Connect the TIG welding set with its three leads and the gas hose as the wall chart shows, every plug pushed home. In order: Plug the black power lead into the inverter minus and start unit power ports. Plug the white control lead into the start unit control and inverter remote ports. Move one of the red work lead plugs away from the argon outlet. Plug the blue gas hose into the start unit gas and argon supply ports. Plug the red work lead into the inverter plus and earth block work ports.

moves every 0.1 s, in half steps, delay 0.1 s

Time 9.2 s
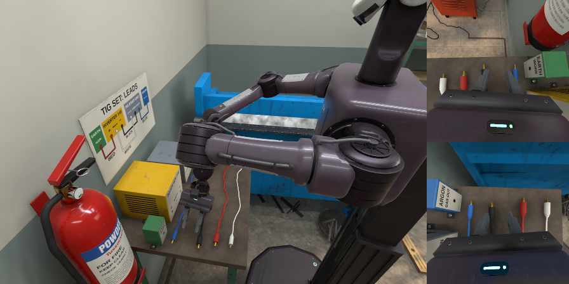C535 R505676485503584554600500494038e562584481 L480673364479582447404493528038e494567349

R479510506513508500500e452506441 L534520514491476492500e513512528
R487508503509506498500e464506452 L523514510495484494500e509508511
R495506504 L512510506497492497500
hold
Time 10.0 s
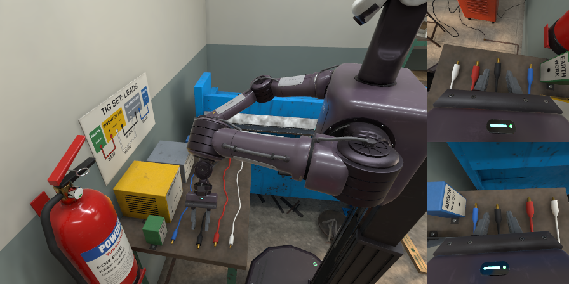C535 R501677486507579561599500489038e554585471 L487677367493580440401500512038e499571360

R500504503
R498506504 L497504505
hold
R501506504
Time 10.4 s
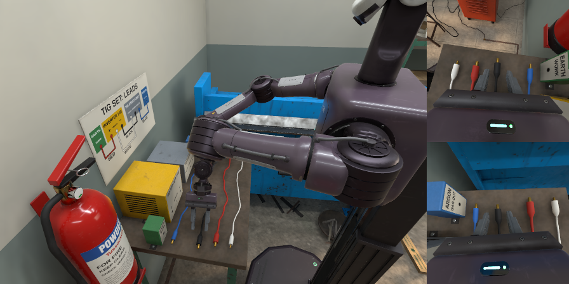C535 R501677486507579561599500489038e554585471 L486677367493580440401500512038e499571361

hold
hold
R500514503 L499514496e491498486
R499524506 L500528487e494496489
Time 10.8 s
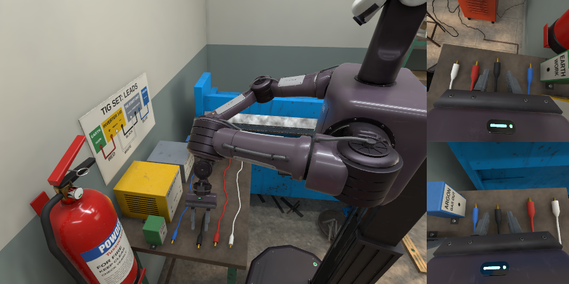C535 R501678486507579561599500489038e554585471 L486677367493580440401500512038e499571361

R500536510 L499538483e493506485
R501542514 L498542481e491518479
R502536512 L497536484
R502524509 L498522491
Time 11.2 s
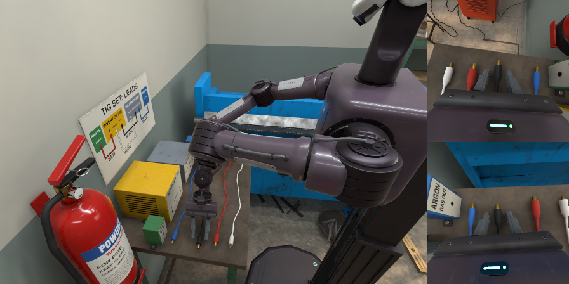C535 R501685488507579561599500488038e553588469 L486685362493580440401500512038e500574361

R501514507 L499512498
hold
hold
hold
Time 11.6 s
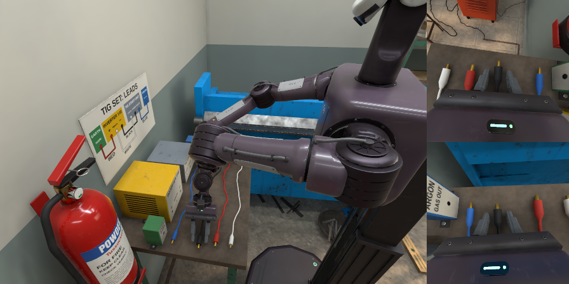C535 R501687489507579561599500489038e553590468 L486687361493580440401500512038e500576361

R500504503500500500462 L498504504499500498462
hold
hold
hold
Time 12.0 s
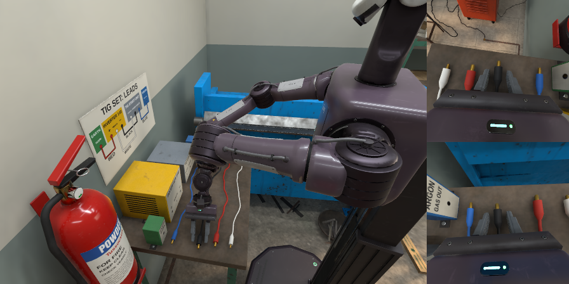C535 R501687489507579561599500489036e553590468 L486687361493579439401500512037e500576361

L500504503500500500500
hold
hold
hold
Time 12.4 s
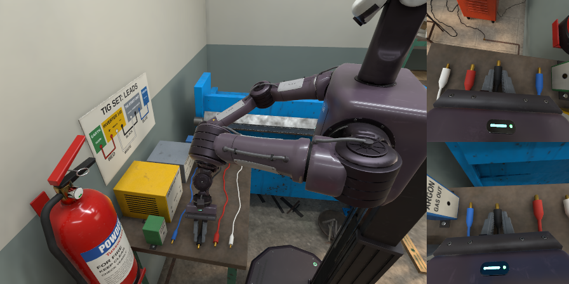C535 R501687489507579561599500489017e553590468 L486687362493579440401500512017e500576361

R500498503500498500500 L500496503500502500500
R500486503500494500500 L497484503500506500500
R497472505500486503500 L491470505498514501500
R493460503500478503500 L489460506500524503500
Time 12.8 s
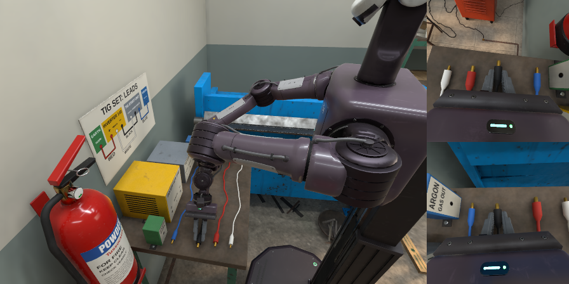C535 R501684489505579561600500492017e554589470 L486684362491579440401500515017e500574360

R491456502500472503500 L485454510501530504500
R490460500500468503500 L482458512501534504500
R490466498500466503500 L480466516501536504500
R489468496498466504500 L482468522502538506500e496454488
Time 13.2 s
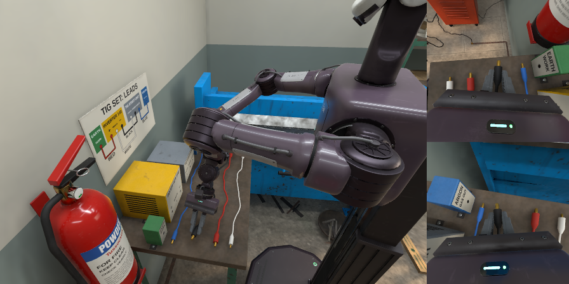C535 R498673488487579560598503518017e561579482 L482674364472579446409496541017e498563359

R490470490498466504500 L485468525504538505500e497450487
R490470488498466504500 L487468528504538505500
R492472483498464504500 L490472532504536505500
R492472481498464504500e520466515 L492472538504536505500
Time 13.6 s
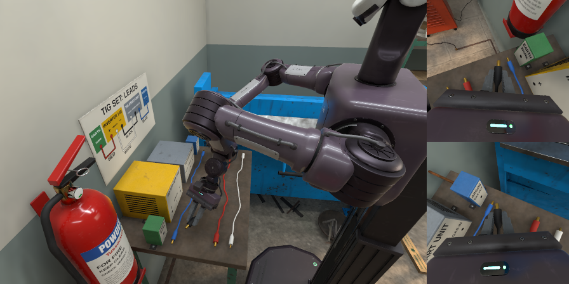C535 R496667486471579555592506540017e567573488 L479667369457579457423492563017e499555360

R497476477497466503500e517466515 L497474541503538503500
R499478473497466503500e519472513 L501474543503538503500
R500480469497466503500e519476511 L507478546505538503500
R502480468495466504500 L509480549505538503500
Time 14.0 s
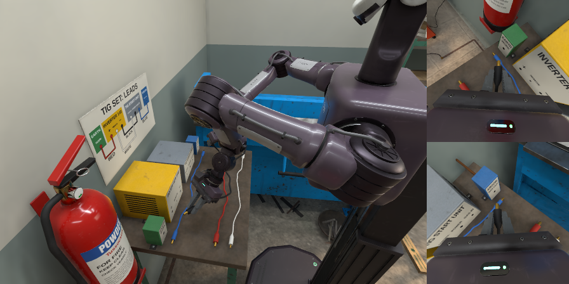C535 R496661479456578544578508562017e575566493 L479661377445579473444488582017e501548361

R506482467495466504500 L513482551507536502500
R509484464497464503500 L519482552506536501500e492478471
R513486462496464501500 L523484551504538502500e486490467
R514488457496466501500e530500512 L527484553507538502500e488490469
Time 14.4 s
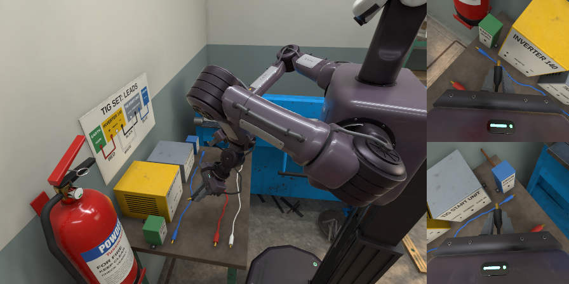C535 R498656470445578529558512580017e584561498 L483656388439579494469484594017e502543360

R519488456495466504500e534508511 L533486553506536501500e482498465
R524490457494466502500 L538488554506536501500e484500467
R524492457496466501500 L541492554506536501500e490488472
R524496457496466501500e522510505 L542494551506536501500e496482480
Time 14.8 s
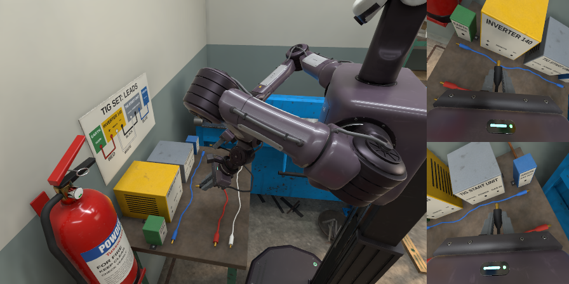C535 R502652460438578511536515592017e595561501 L491653399439578515497479598017e501543357

R511512466496472501500e504520502 L524510545504530499500e485500469
R485536479497482500500 L496534539503520497500e467536452
R457560491498490501500 L465560533502512499500e457566440
R437578502 L441578529e460582435
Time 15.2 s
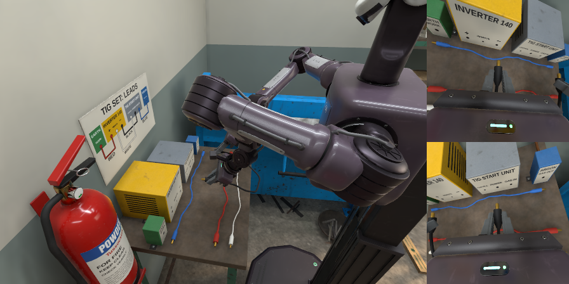C535 R501658453437577498518517597017e595566501 L493658409444577529517477596017e497550353

R429586508 L433586526e470588434
R432584509 L435584524e477582444
R441572509500500500500 L441572522e487570449
R451556509 L450554517e492556452
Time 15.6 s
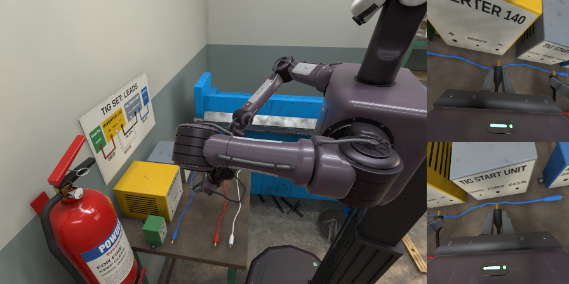C535 R487674454437578497517517597017e582573496 L479674413444578529517477596017e493566346

R462536507 L463536512e496538460
R479520506 L478520508
R489506506 L488508504
hold
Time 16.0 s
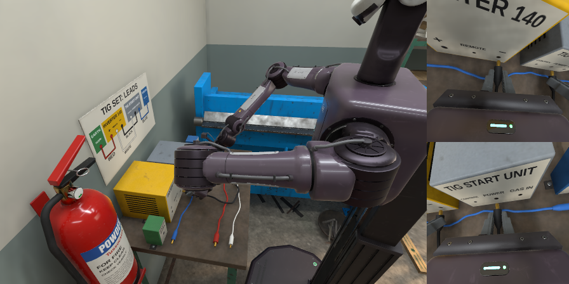C535 R480680455437578498517517597017e574578492 L472680415444577529517476596017e493576342

hold
hold
R498504501
hold
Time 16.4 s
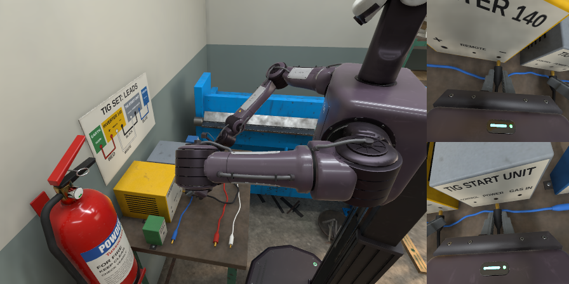C535 R480680455437577498517517597017e574578491 L472680415444577529517476596017e493576342

hold
hold
hold
hold
